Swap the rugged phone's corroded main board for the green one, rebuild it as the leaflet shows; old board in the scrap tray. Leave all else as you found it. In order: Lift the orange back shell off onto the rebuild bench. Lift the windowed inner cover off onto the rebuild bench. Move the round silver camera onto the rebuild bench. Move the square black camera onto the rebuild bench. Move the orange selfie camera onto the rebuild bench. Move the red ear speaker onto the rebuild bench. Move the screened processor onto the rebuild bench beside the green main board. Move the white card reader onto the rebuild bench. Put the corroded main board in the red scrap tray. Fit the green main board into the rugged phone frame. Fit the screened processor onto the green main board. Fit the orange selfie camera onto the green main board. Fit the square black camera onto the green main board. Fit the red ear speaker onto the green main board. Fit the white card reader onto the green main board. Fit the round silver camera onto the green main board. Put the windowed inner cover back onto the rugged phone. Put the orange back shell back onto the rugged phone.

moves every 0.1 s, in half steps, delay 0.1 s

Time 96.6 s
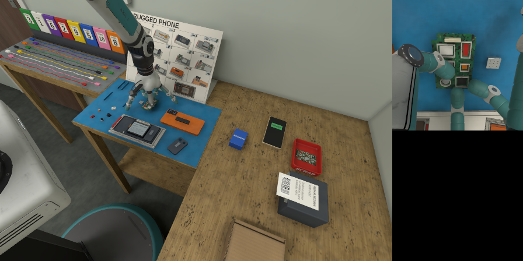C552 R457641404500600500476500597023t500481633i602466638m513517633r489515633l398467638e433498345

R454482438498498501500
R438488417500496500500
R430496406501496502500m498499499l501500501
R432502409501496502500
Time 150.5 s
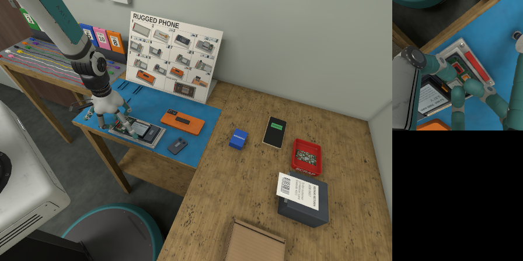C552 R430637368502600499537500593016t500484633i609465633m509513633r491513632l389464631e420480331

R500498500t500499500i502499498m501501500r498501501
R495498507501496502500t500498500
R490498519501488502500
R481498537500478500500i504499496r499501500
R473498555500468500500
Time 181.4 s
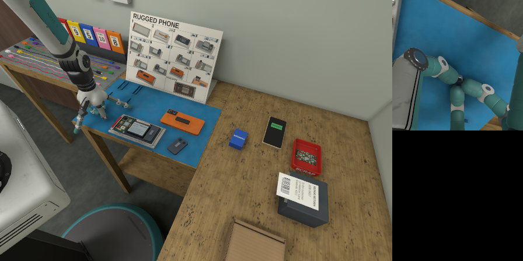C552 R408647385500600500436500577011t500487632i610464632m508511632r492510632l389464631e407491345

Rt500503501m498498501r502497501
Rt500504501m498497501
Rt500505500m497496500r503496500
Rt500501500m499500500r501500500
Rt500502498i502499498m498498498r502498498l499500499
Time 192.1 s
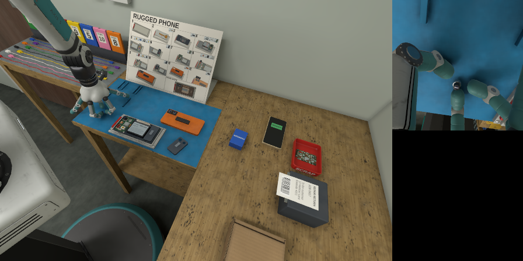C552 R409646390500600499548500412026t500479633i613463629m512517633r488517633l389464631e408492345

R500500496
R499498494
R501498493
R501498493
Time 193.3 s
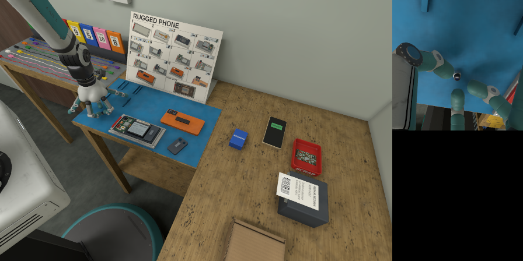C552 R408643388500600500548500412026t500479633i613463629m512517633r488517633l389464631e408489343

hold
R501494497
hold
hold
R499494498500490500500t500504500m498497500r502497500l499499498
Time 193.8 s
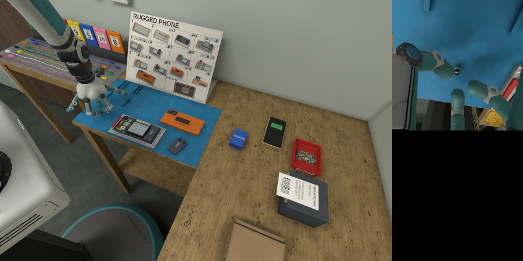C552 R409641388500600500548500412026t500479633i613463629m512517633r488517632l389464631e408488341

R499492498500478500500t500505500m497496500r503496500
R499492498500460500500t500505500m497496500
R501494497501442502500t500502499m499498499r501499499
R501496497501426502500t500506495i497501503m496495496r504495496l498500499
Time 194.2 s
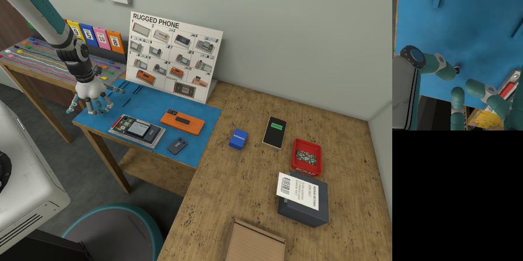C552 R408640388500600499561499421018t500484633i613463629m510514633r490514633l391464633e408487341

R501498497502416499500t500501500i499500500m500499500r500499500l496499496
R500498496502412499500t500504498i498501502m498497498r502497498l497499498
R498498496500412500500t500505497i496501503m497496497r503496497l502500501
R501498497500412500500t500499501i503499497m500501501r500501501l499499498
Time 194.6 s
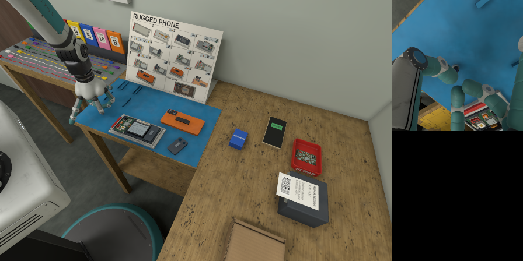C552 R409640388500600500592500461012t500487631i611464631m508511631r491512631l390464631e408487340

R501498497500410500500t500496503i504499496
R501498497500410500500i504499496m502503503r499502503l496499496
R500498496500410500500i504499496l496499496
R498498496500412500500
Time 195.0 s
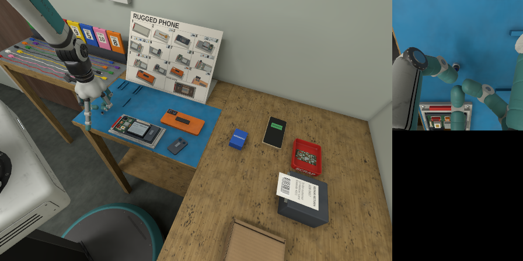C552 R409640388500600500594500533013t500486632i609465633m508512632r492512632l392465634e408487340

R499498498500412500500i506498494
R501498497500410500500
R501498497500410500500i504499496
R501498497500410500500i504499496l496499497
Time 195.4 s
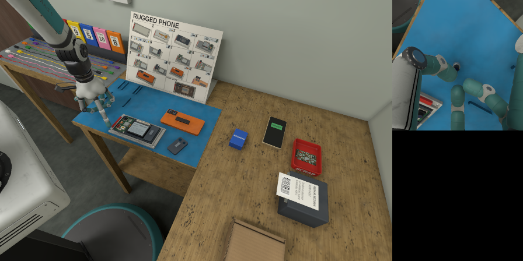C552 R408640388500600500555500584014t500485633i609465632m509512632r492512633l392465634e407487340

R501498497500412500500
R500498496500412500500
R498498496500410500500l497499497
R499498498500410500500
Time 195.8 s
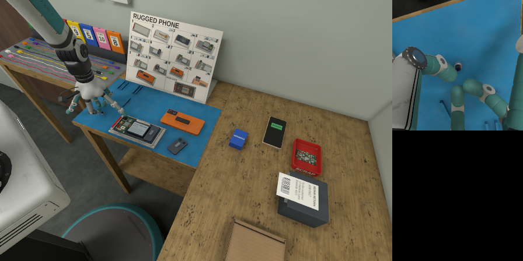C552 R409640387500600500493500600014t500485633i609465632m509512632r492512633l389464631e408486340

R501498497500412500500
R501498497500412500500
R500498496500412500500
R498500496500420500500
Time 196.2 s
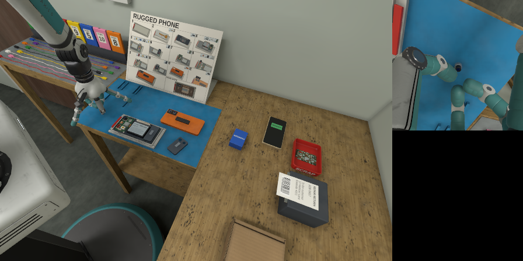C552 R408640387500600500433500575014t500485633i609465632m509512632r492512633l387463629e408486340

R501504497500432500500
R501506497500452500500
R501506497500472500500
R499502498500486500500
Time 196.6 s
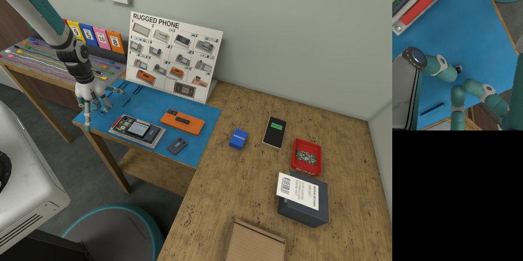C552 R408641387500600500406500534014t500485633i609465632m509512632r492512633l387463629e408487341

hold
hold
hold
R501506497
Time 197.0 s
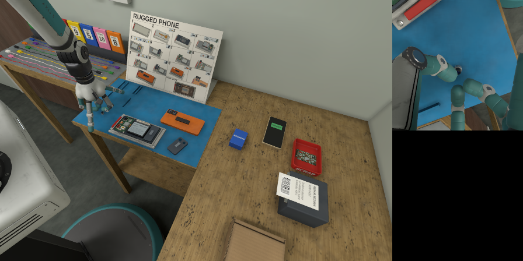C552 R408641387500600499404500528014t500485633i609465632m509512632r492512633l387463629e407488341

R501516497
R501522497
R501522497
R501516497
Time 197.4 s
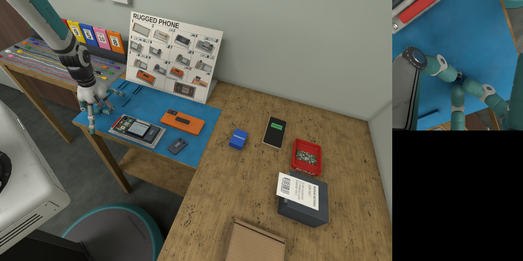C552 R408644387500600499404500528014t500485633i609465632m509512632r492512633l387463629e408490344

R501510497
R499504498
hold
hold
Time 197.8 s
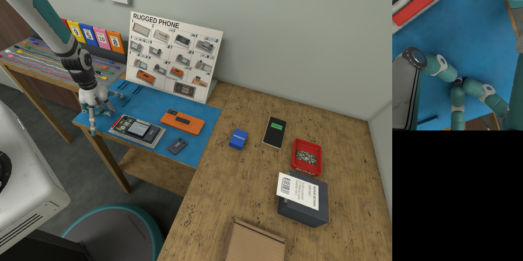C552 R408647387500600499404500528014t500485633i609465632m509512632r492512633l387463629e408492345

hold
Rt500503500m498497500r502497500
Rt500505500m497496500r503496500
Rt500505500m497496500r503496500
Rt500505500m497496500r503496500
Rt500501499i503499497m499499499r501499499
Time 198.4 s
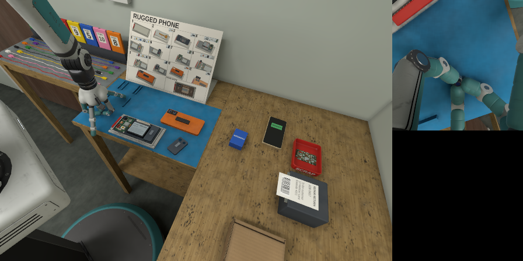C552 R408647387500600499404500528007t500489633i609465632m507509633r493509633l387463629e408492345

Rt500501498i501499499m499499498r501499498l503501503
Ri500499500l505502504
Rl505502505
Ri499500500
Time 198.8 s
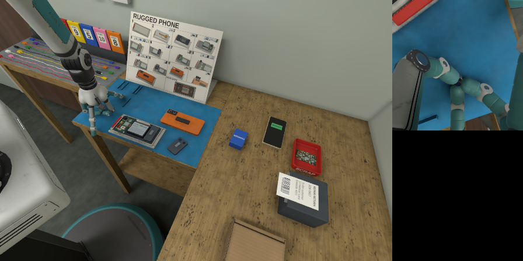C552 R408647387500600499404500528006t500489632i609464633m507509633r493509633l391465632e408492345

Ri499501501l504501503
Rl501500501
Ri497501503
Ri498501502
